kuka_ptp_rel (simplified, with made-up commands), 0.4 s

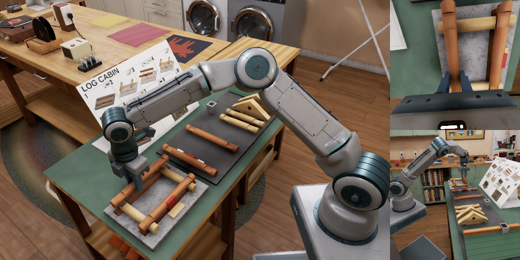R joints -140 -50 -126 78 -41 72 146, 649 -101 68, 0 -1 -100, -77 64 -1, 23. Torso joints 453. Camera 457 456 721, 1 -77 -64, -100 4 -6

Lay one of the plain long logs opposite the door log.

PTP_REL {A1 -0.19, A2 -1.17, A3 -0.55, A4 0.75, A5 -0.59, A6 -1.25, A7 0.54}
GRIP(0.3)
